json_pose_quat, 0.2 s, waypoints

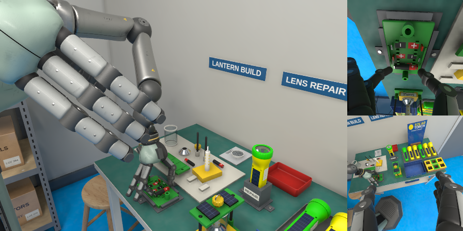R 457 -205 484, 53 43 -73, 60 -80 -3, 126, tips 0 -75 145, 23 74 147, 0 74 147, -23 74 147. L 421 181 46, 22 -26 -94, 73 68 -1, 55, tips 0 37 145, 23 -101 130, 0 -36 147, -23 -97 134. Base. Camera 569 -464 587, -14 90 -41, 99 14 -2
{"right": {"position": [0.457, -0.205, 0.484], "rotation": [0.132, -0.884, -0.290, -0.342], "gripper": 0.126, "thumb": [0.000, -0.075, 0.145], "index": [0.023, 0.074, 0.147], "middle": [0.000, 0.074, 0.147], "ring": [-0.023, 0.074, 0.147]}, "left": {"position": [0.421, 0.181, 0.046], "rotation": [0.156, 0.390, 0.904, -0.075], "gripper": 0.055, "thumb": [0.000, 0.037, 0.145], "index": [0.023, -0.101, 0.130], "middle": [0.000, -0.036, 0.147], "ring": [-0.023, -0.097, 0.134]}, "base": [0.000, 0.000, 0.000]}

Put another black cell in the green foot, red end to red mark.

{"right": {"rotation": [0.131, -0.884, -0.290, -0.342]}, "left": {"gripper": 0.056, "thumb": [0.000, 0.038, 0.145], "index": [0.023, -0.102, 0.129], "ring": [-0.023, -0.101, 0.131]}}
